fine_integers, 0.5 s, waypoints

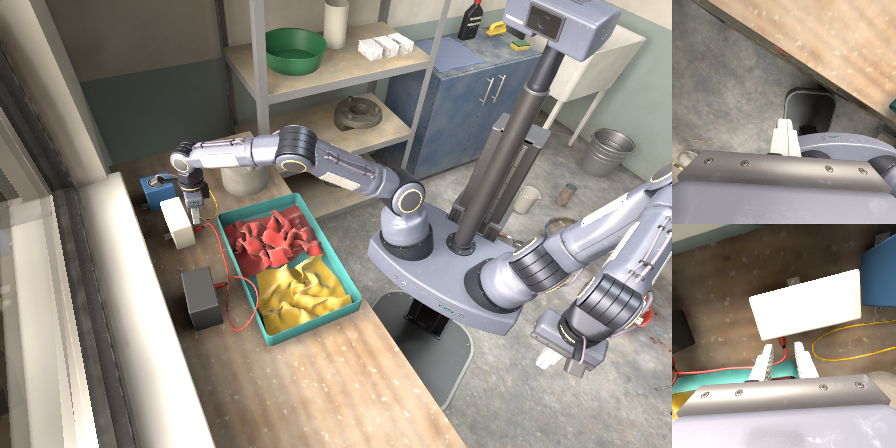R 397 -690 96, 6 -4 -100, -55 -83 0, 30. L 336 272 287, 0 0 -100, 0 -100 0, 0. Base. Camera 888 81 1042, -58 -33 -75, -58 81 8
39740,-69039,9572,29875,-9004,1126,3007,33587,27227,28716,31408,-35,21,0,0,0,0

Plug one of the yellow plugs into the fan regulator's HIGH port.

39147,-69805,16009,25573,-17494,946,3007,33566,27266,28717,31392,-35,25,0,3,2,3
